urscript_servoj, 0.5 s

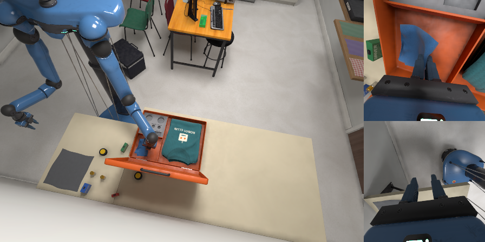R joints 17 7 104 0 -110 -107, 454 -328 139, 0 0 -100, -100 -1 0, 35. L joints 45 23 66 10 -99 -44, 429 510 63, 0 -24 -97, 0 97 -24, 11. Torso joints 779. Base. Camera 794 766 1377, -43 -3 -90, -18 98 5
servoj([0.2929, 0.1177, 1.8082, 0.0004, -1.9240, -1.8696]) # right
rq_move(159) # right
servoj([0.7841, 0.4048, 1.1446, 0.1725, -1.7260, -0.7696]) # left
rq_move(226) # left
set_torso([0.779])
set_base([0.000, 0.000, 0.0000])

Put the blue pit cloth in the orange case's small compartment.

servoj([0.8067, 0.4658, 0.9761, 0.1681, -1.6297, -0.8108]) # left
rq_move(240) # left
set_base([0.000, 0.000, -0.0002])
